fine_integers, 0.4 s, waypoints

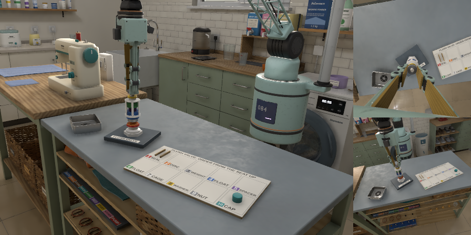R 926 -82 208, 0 0 -100, 29 96 0, 32. Camera 1529 843 477, -63 -70 -33, -75 66 3
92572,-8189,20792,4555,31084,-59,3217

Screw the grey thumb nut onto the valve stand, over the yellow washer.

92571,-8194,20621,5702,30890,-48,16
